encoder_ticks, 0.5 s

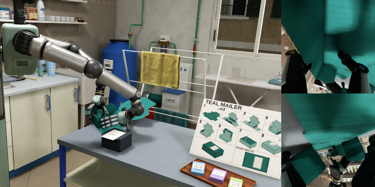R joints 72 28 -124 34 -51 75 -79, 553 -254 23, -27 74 -61, -96 -22 16, 126, tips 0 -102 125, 23 100 130, 0 102 129, -23 102 129. L joints 78 0 -109 69 -53 17 -16, 466 -132 30, -25 -36 -90, 96 -1 -26, 54, tips 0 36 144, 23 -36 146, 0 -35 146, -23 -36 147. Torso joints 839. Base. Camera -34 -1772 639, 43 87 -25, 90 -43 5
2873,2369,633,2440,1470,2904,1144,126,0,-102,125,23,100,130,0,102,129,-23,102,129,2938,2053,807,2832,1447,2238,1861,54,0,36,144,23,-36,146,0,-35,146,-23,-36,147,839,0,0,2048

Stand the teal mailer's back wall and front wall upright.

2789,2600,985,2803,1412,2545,1212,126,0,-103,124,23,102,128,0,102,129,-23,102,129,2920,2038,791,2789,1440,2271,1847,68,0,50,146,23,-36,147,0,-36,147,-23,-30,146,837,0,0,2048
